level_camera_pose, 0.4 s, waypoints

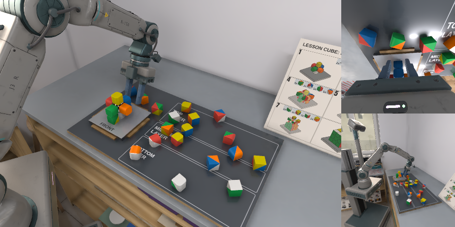R -128 511 678, -22 92 -34, 84 0 -55, 39. Camera 1351, 0 65 76, 100 -1 0
R468628419478592466584500445039

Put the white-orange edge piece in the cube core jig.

R475615411484592464591500459039
